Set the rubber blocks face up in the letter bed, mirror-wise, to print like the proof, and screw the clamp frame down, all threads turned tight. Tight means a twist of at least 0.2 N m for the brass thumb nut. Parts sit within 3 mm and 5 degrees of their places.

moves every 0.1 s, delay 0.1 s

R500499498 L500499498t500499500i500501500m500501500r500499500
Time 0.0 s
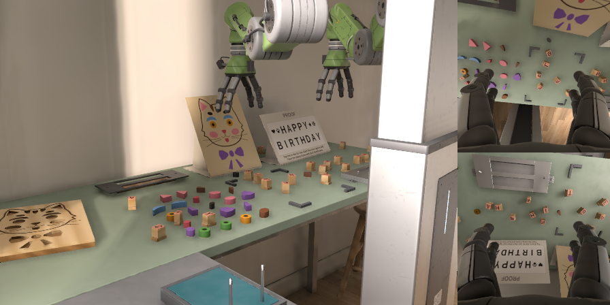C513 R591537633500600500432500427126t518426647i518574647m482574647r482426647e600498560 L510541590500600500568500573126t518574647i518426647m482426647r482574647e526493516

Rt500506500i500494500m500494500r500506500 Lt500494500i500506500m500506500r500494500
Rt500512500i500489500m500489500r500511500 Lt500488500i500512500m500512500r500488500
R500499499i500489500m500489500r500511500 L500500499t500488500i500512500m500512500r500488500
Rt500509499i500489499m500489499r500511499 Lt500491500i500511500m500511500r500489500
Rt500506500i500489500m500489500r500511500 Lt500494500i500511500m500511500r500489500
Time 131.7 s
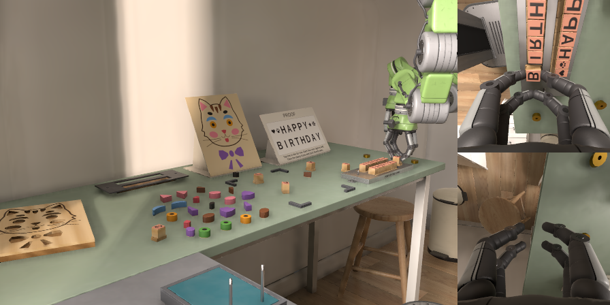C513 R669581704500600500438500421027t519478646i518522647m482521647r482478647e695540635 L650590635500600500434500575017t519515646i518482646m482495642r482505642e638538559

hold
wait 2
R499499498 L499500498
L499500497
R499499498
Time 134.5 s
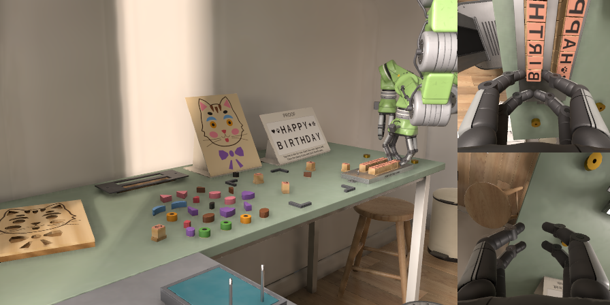C513 R657584696500600500462500407027t519478646i518522647m482521647r482478647e693541632 L649593634495600504434493575024t519519646i518479646m482492642r482508642e638539556

R459502462500476502500 L500481491i500499500m500493501r500507501
R456500456500476502500 L499477478i500501501m500491503r500509503
R454498451500476503500 L498477464i500501500m500491503r500510503
R455496447500476503500 L498482454499501499500t500501501m500493503r500507503
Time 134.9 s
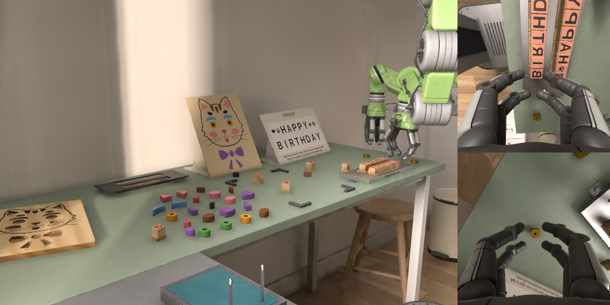C513 R640585681499600500497500400027t519478646i518522647m482521647r482478647e692541627 L649586630495600505434493575028t519521646i518477646m482486644r482514643e637538553

R456495445499477503500 L500488446498501498500r500505502
R457495444498479503500 L501493442497500498500m500497501
R458496444498481503500 L502496442496500498500
R459498443499483503500 L503498443496500498500
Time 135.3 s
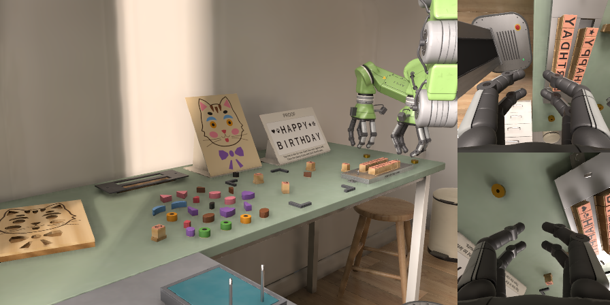C513 R621584658496600499530500404027t519478646i518522647m482521647r482478647e690541625 L649580609497600504434495575028t519522647i518478646m482480646r482521647e633536534

R461502445499485502500 L503500447
R463507447498487501500 L502502453498500499500
R469510456498490501500 L502502463
R479514470499494501500 L502502476
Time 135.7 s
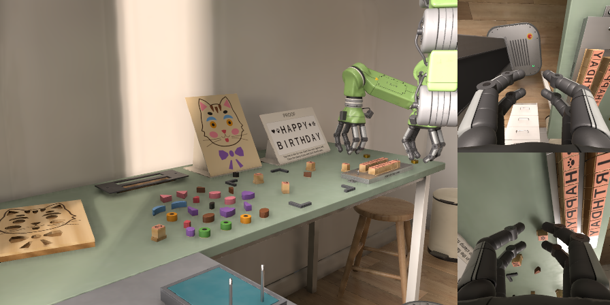C513 R604585635495600497550500414027t519478646i518522647m482521647r482478647e681540623 L650580588499600501434499575028t519522647i518478646m482479647r482521647e625532516

R489512485499497502500 L502501487
R496506495
hold
hold
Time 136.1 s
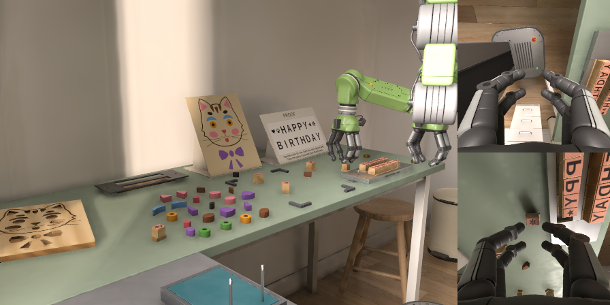C513 R598590626494600496556500417027t519478646i518522647m482521647r482478647e678540622 L650580581500600500434500575028t519522647i518478646m482479647r482521647e621530511

R501499501500500500500
R501499500
hold
hold
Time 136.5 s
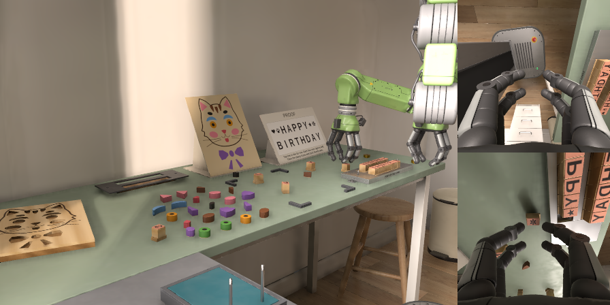C513 R598590627494600496556500417027t519478646i518522647m482521647r482478647e678540622 L650580581500600500434500575028t519522647i518478646m482479647r482521647e621530511

hold
R502500502 L502501501
hold
L502500501
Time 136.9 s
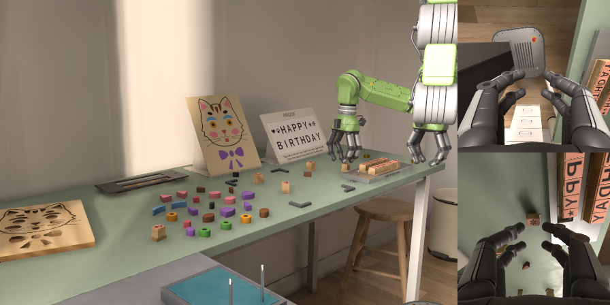C513 R599590627494600496556500417027t519478646i518522647m482521647r482478647e678540622 L650581581500600500434500575028t519522647i518478646m482479647r482521647e621530511

hold
hold
R501506500t500497500i500503500m500503500r500497500
R501512500m500504500
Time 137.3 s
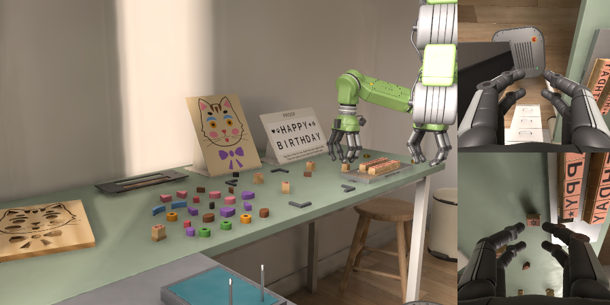C513 R598590627494600496556500417027t519478646i518522647m482521647r482478647e678540622 L651581581500600500434500575028t519522647i518478646m482479647r482521647e621530512

R501513500500499500500i500503500
R501510500
R501505500
hold
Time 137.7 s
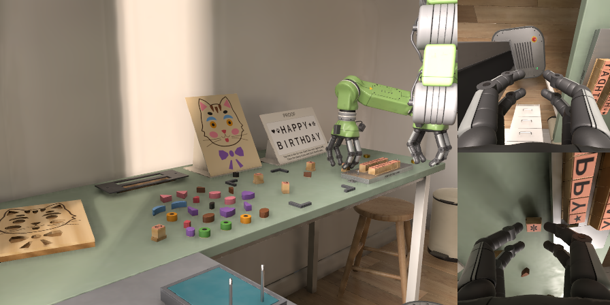C513 R598595627494600496557500418033t519475646i518525647m482525647r482475647e678541622 L651581581500600500434500575028t519522647i518478646m482479647r482521647e621530512

hold
Rt500502500i500497500m500497500r500503500
Rt500508500i500491500m500491500r500509500
Rt500507500i500494500m500494500r500506500
Rt500507498i500489497m500489497r500511497
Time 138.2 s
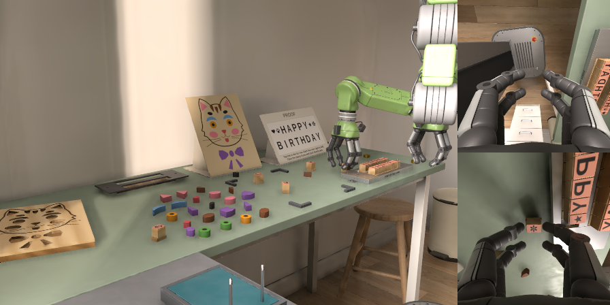C513 R599595627494600496557500418022t519481647i518519647m482519647r482481647e678541622 L651581581500600500434500575028t519522647i518478646m482479647r482521647e621530512

Rt500515494i500477490m500477490r500523490
R501498499t500524488i500465481m500467482r500533482
R502487497500499500500t500525488i500466481m500472484r500528484
R504476493500498500500t500526488i500465482m500478488r500522488
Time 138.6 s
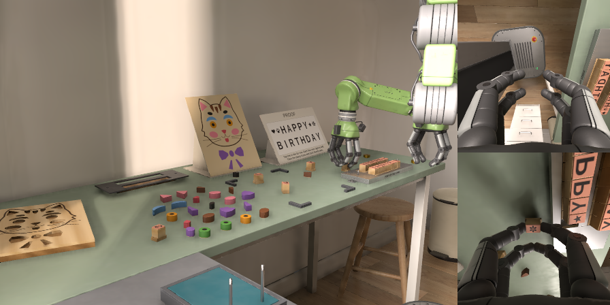C513 R599593627494600496557500418018t519483646i518516646m482505641r482495641e678540622 L651581581500600500434500575028t519522647i518478646m482479647r482521647e621530512

R507469487500496500500i500465481
R510469480500495500500
R513481475500494500500t500524488
R515495472500494500500
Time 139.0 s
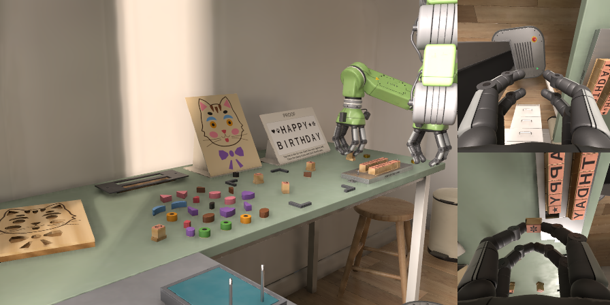C513 R602582619494600496562501422017t519484646i518517646m482505642r482495642e681540620 L651581581500600500434500575028t519522647i518478646m482479647r482521647e621530512

R512507477500495499500
R508513485
R506516494
R506515501499499500500
